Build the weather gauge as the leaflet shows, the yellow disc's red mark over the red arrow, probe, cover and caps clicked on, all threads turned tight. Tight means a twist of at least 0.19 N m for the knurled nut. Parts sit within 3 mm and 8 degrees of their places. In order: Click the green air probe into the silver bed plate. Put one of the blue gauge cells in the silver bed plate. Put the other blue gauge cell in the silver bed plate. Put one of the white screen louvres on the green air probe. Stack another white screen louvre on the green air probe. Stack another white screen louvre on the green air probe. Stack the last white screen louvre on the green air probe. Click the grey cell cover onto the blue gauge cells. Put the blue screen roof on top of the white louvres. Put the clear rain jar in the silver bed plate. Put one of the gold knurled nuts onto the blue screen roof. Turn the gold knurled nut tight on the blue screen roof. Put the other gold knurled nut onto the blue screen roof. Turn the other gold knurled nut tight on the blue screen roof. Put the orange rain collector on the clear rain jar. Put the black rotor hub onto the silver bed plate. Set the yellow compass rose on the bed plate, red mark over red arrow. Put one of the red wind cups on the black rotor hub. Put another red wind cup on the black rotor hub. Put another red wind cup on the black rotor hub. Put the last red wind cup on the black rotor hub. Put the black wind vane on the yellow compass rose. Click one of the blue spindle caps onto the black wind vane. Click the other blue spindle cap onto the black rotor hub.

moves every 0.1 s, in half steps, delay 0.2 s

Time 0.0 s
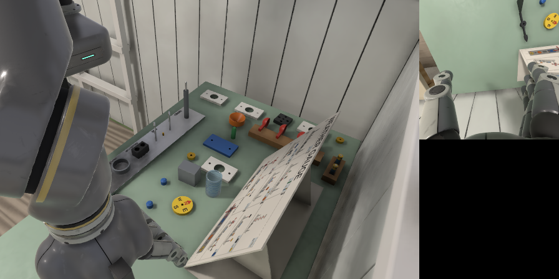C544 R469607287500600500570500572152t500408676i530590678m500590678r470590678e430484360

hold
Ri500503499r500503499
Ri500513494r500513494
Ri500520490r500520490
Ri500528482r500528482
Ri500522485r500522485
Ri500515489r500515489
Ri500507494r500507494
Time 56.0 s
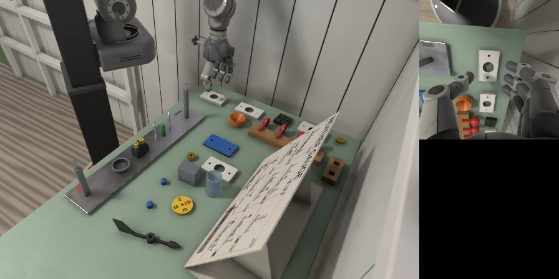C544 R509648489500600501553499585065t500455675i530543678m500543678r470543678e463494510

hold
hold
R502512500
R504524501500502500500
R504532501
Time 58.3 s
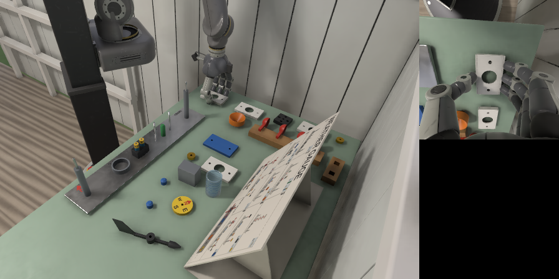C544 R509662489501600501554499584052t500462675i530537678m500537678r470537677e477501507

R500478500
R500458498
R498436498500502500500e439468520
R495412493500506500500
R493394484500512500500
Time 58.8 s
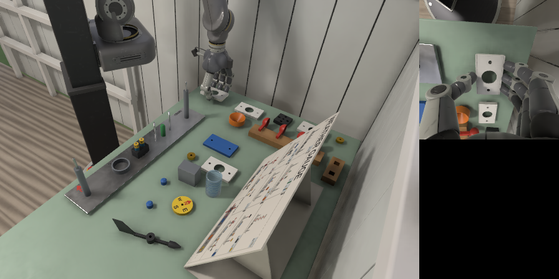C544 R509656489501600502554498584052t500462675i530537678m500537678r470537677e470497508

R487390465500522502500
R477396446498534502500
R466414427498548502500
R457430415497560503500
R449450405495568503500
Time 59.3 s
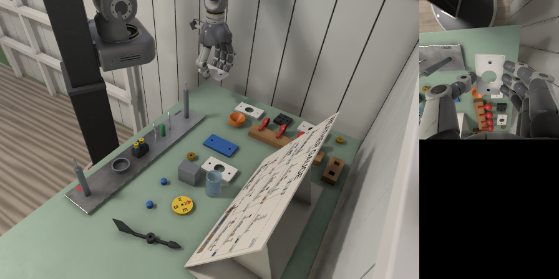C544 R505628481503600501568497573052t500462675i530537678m500537678r470537677e440486501

R441466402495572503500
R433480402497574505500
R427490403497574505500
R422502408495574505500
R420514415495574505500
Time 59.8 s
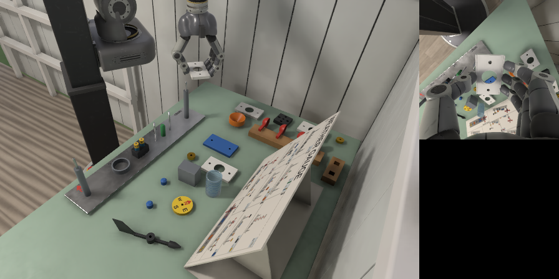C544 R490615456501600499598499518052t500462675i530537678m500537678r470537677e418485488

R427534429497566503500
R439550442497554503500
R452556455497542503500
R467562471497528503500
R479566481498516502500
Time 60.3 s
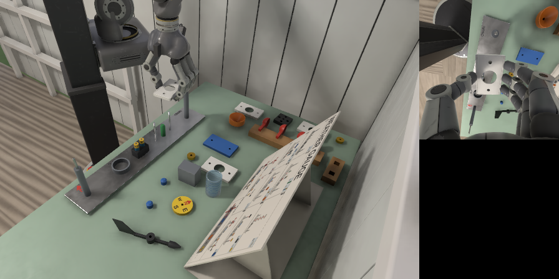C544 R470622434497600498590502456052t500462675i530537678m500537678r470537677e425485490

R488558489498508500500e580520480
R493546494498504500500e546516475
R497526497
hold
hold
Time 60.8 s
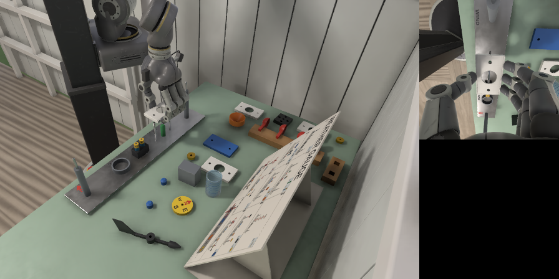C544 R465638430495600498581503442052t500462675i530537678m500537678r470537677e453490488

hold
hold
R500502502
R500502502
R500506502
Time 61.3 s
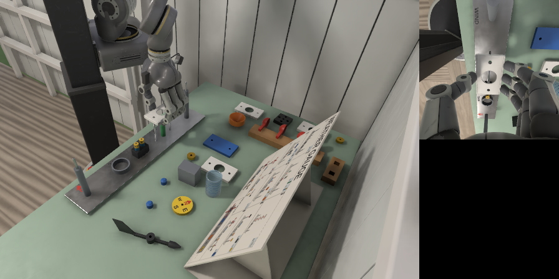C544 R465639430496600498582502442052t500462675i530537678m500537678r470537677e453490488

R500510500
R500510500
R502510500
R502512500
R502512500
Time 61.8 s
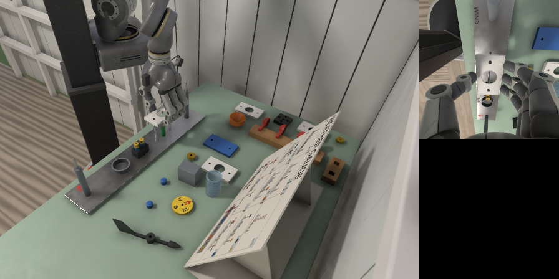C544 R465641430496600498582502442052t500462675i530537678m500537678r470537677e455491487

R502510502
R502510502
hold
hold
R502500502
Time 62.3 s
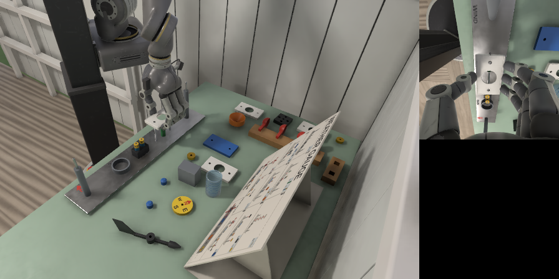C544 R465644430496600498582502442052t500462675i530537678m500537678r470537677e458492485

hold
R502504502500498498500
R500518502502498492500
R498534502503500488500
R498542502502500490500e514516454
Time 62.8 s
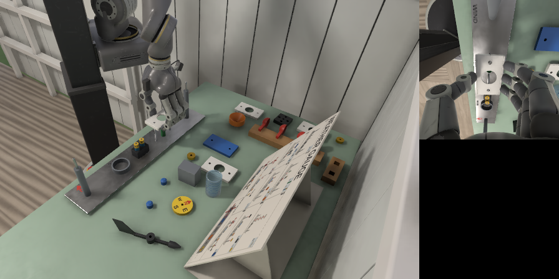C544 R465645430497600497582501443052t500462675i530537678m500537678r470537677e458492484

R500542500e519520457
R500542502e515520456
R500540502e514520456
R500530502e507514467
R500516500500500498500e501508478
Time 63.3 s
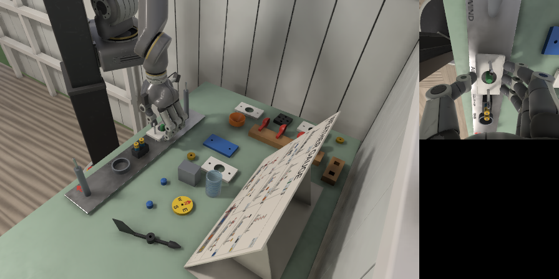C544 R464656430502600499582498443052t500462675i530537678m500537678r470537677e462497473

R500506502
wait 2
Rt500513498i500492499m500493499r500493499
R500500500t500501500i500499500m500499500r500499500
R500502500t500498500i500501500m500501500r500501500
Rt500497500i500503500m500503500r500503500
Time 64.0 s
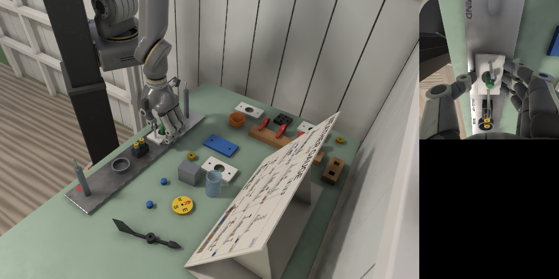C544 R464659430502600499582498443052t500462675i530538678m500537678r470537678e463499468

R498498502t500496500i500504500m500504500r500504500
R500490502t500499500i500500499m500499500r500499500
R502464500t500495501i500504500m500504500r500504500
R504438501t500495501i500504500m500504500r500504500
R516424501500496500500e451462567
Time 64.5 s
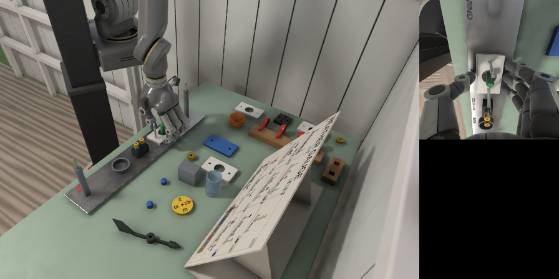C544 R464658430503600499582497443058t500458675i530540678m500540678r470540678e463498469

R526420502500490500500
R541420501500486502500t500498500
R571424503500478502500
R597438504502470502500
R613462506502464502500
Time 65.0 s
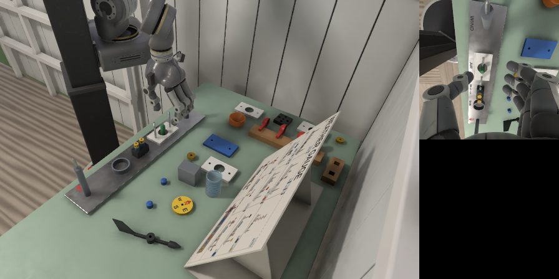C544 R472636430503600498587496450067t500454676i530545678m500544678r470544678e449489486

R623482506500460502500
R625498508500458500500
R625508508500460498500
R625514506500460498500
R625516508500460498500
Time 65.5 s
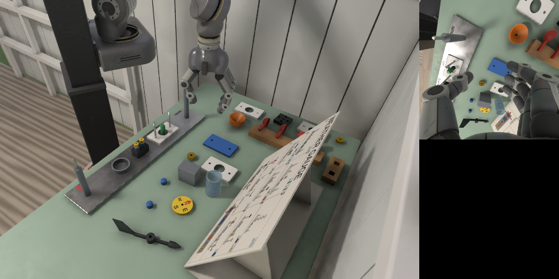C544 R504630433502600500599498484068t500453676i530545678m500544678r470544678e457491489

R625516508500460498500
R623516506500460498500
R623516506500460498500
R623516506498460498500
R625516508498460498500
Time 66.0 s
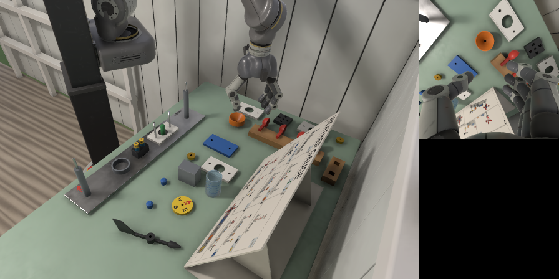C544 R539634435501600501597499523068t500453676i530545678m500544678r470544678e478503487

R625516508500460498500
R623516506500460498500
R622516505498460498500
R615518506499462496500
R607522506499466496500
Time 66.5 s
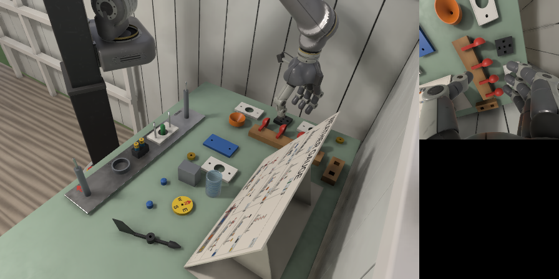C544 R573638437500600502581499558068t500453676i530545678m500544678r470544678e496520482

R591534503498470498500
R575546502500476498500
R545550501500486498500
R518544500
R504524499499498496500
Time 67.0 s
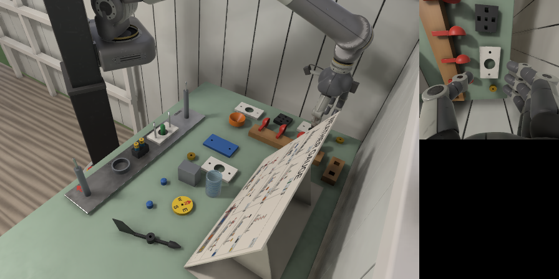C544 R598648439500600502562499578068t500453676i530545678m500544678r470544678e511547476

hold
hold
hold
R500510500
R500522498500502500500
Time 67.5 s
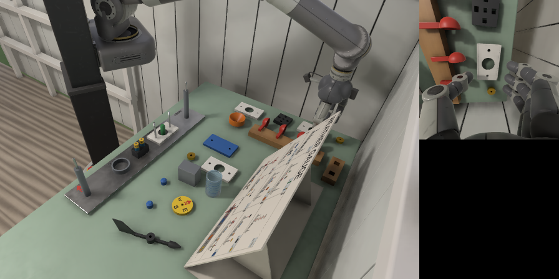C544 R599652439501600501561498579068t500453676i530545678m500544678r470544678e512552475

R500530498
R500532498
R498528500
R500522500t500504500i500496500m500496500r500496500
R500516500t500505500i500495500m500495500r500495500
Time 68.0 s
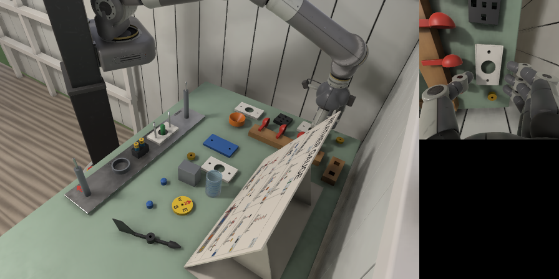C544 R599659438501600501562498579068t500453676i530545678m500544678r470544678e513555474

R500510500
Rt500501500i500500501m500499500r500500501
R500502500t500507499i500497500m500497500r500497500
Rt500514498i500493499m500493499r500493499
Rt500522495i500488498m500489498r500489498
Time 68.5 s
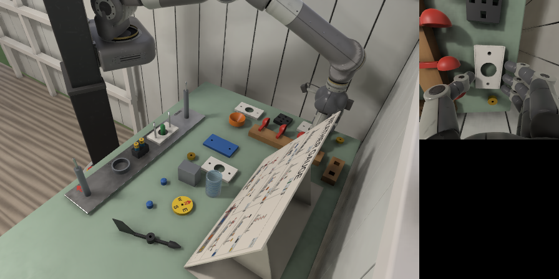C544 R599662438501600501562498579060t500457676i530541678m500540678r470541678e514557474

Rt500526493i500486497m500486497r500486497
Rr500486497
R500500500t500526493i500485497m500484497r500484497
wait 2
R500496500
R500490500e501496506
R500484500
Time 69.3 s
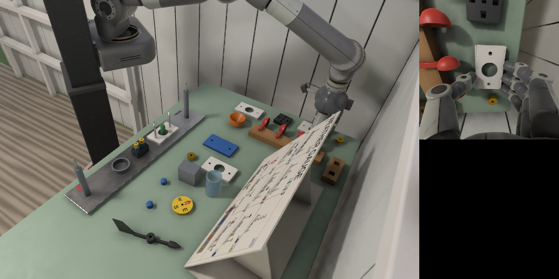C544 R599662438501600501562498579052t500462675i530537678m500537678r470537678e514557474

R500478502
R494460499
R484442499500504500500
R456432497500514500500
R427436495500524502500
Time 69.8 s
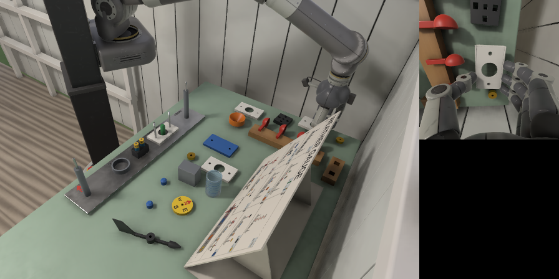C544 R598654438502600501562498579052t500462675i530537678m500537678r470537678e513553475

R408448493500530502500
R395466492500534502500
R387478492498536502500
R385484492498536502500e449426528
R383486491500538502500e449436526
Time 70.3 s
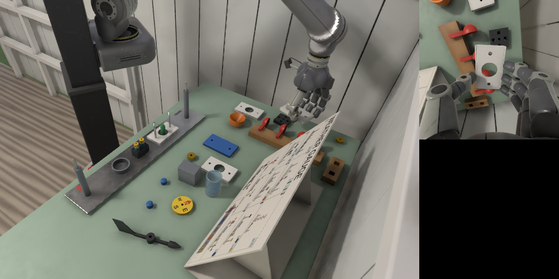C544 R575641436502600500580498560052t500462675i530537678m500537678r470537678e501527480

R383486491499538504500
R382486489499538504500
R383488491499538504500
R383488491499538504500
R384488489499538504500
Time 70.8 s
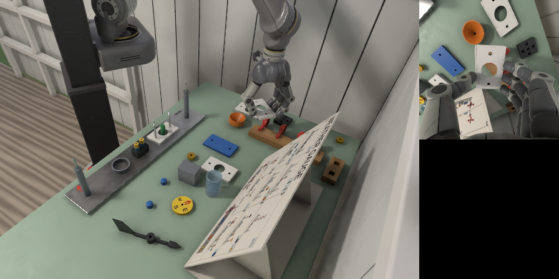C544 R543637434502600498596499527052t500462675i530537678m500537678r470537678e485508486

R384488489499536504500
R383486491499536504500
R383486491499538504500
R384488489500538502500
R384488488499538504500
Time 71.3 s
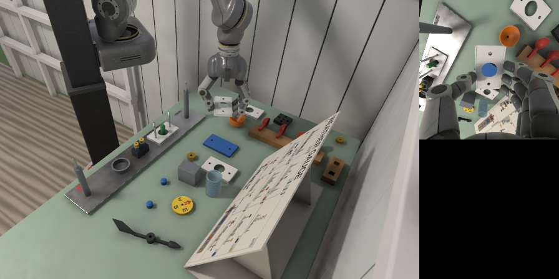C544 R510633431499600497600500491052t500462675i530537678m500537678r470537678e468496489

R384488489499538504500
R386490490499536504500
R386492490501536504500
R400506489501532504500
R420522491499526504500
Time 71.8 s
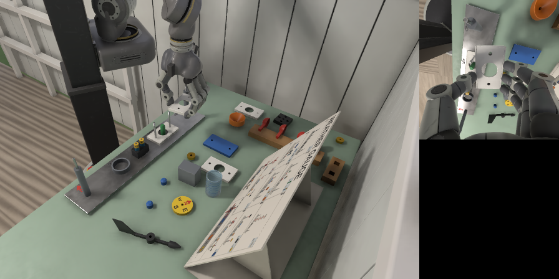C544 R478630428497600497590501456052t500462675i530537678m500537678r470537678e450489489

R450534493499518504500
R478538495
R492528498500502502500
hold
R500500500
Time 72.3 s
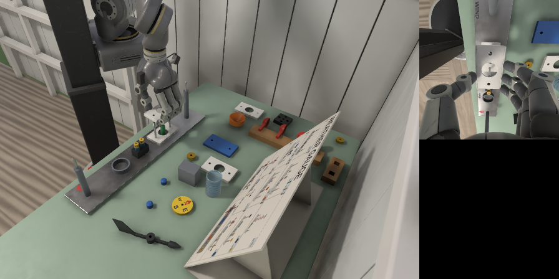C544 R462638427495600498581503441052t500462675i530537678m500537678r470537678e450489486

hold
hold
hold
hold
R503502497
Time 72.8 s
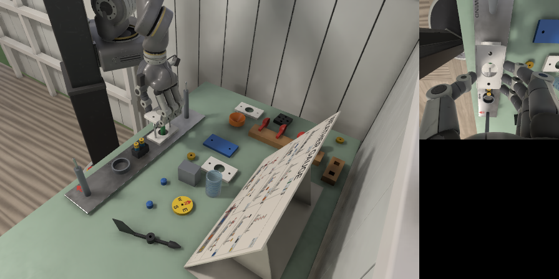C544 R462638427495600498581503441052t500462675i530537678m500537678r470537678e451490485

R503504495502498498500
R500508498
R498510500
R500510502
R502510500
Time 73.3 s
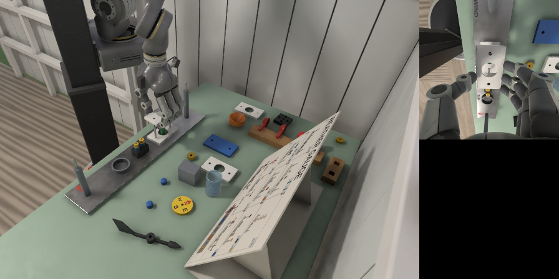C544 R462640426496600499581503442052t500462675i530537678m500537678r470537678e453490483

R502512500
R502512500
R502512500
R502508500
R502504500
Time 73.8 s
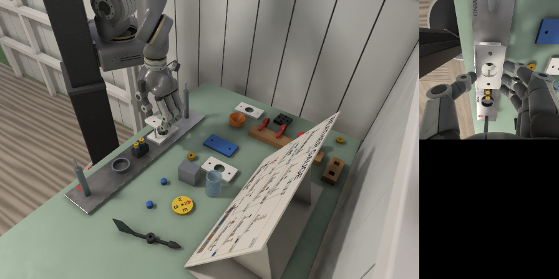C544 R462643426496600499581503442052t500461675i530536678m500537678r470537678e456492481

Rt500526492i500487497m500487497r500487497
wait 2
R500514500501500496500
R498528500502500490500
R498534500502500490500
R498534500500500492500
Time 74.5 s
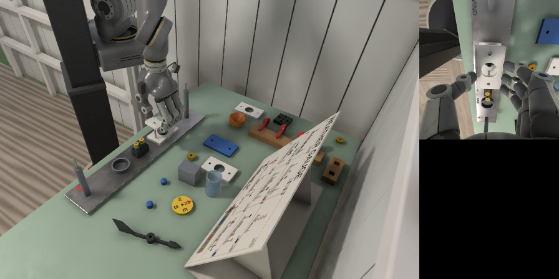C544 R462645426497600499581502442052t500461675i530536678m500537678r470537678e457493479

R498534500
R498530500
R500522500
R500514500
R500506502
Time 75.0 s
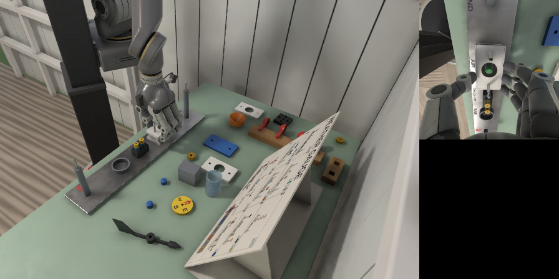C544 R462654426502600500581498442052t500462675i530537678m500537677r470537678e459496469

hold
hold
R500502500
R500502500500500500500t500520495i500490498m500489498r500489498
R500500500t500507499i500496500m500496500r500496500
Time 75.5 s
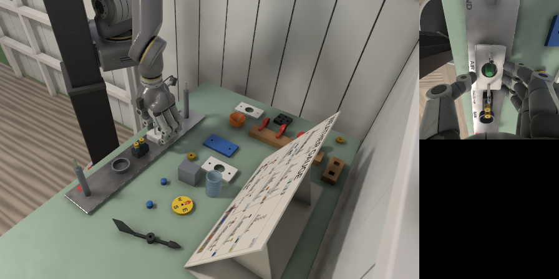C544 R462656426503600500581498441052t500462675i530537678m500537677r470537678e459497467

Rt500499500i500501500m500501500r500501500
Rt500498500i500502500m500502500r500502500
Rt500497500i500503500m500503500r500503500
R500498500t500496500i500504500m500504500r500504500
R502488500t500495500i500504500m500504500
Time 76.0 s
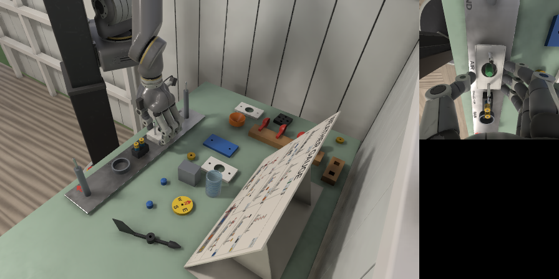C544 R462656426503600500581498442056t500459675i530539678m500539678r470539678e459497467

R502462500t500488500i500512500m500512500r500511500
R507438495t500481500i500519500m500519500r500519500
R528420482t500478500i500522500m500521500r500522500
R555418463500498500500t500483500m500515500e489484551
R579442445e526506520
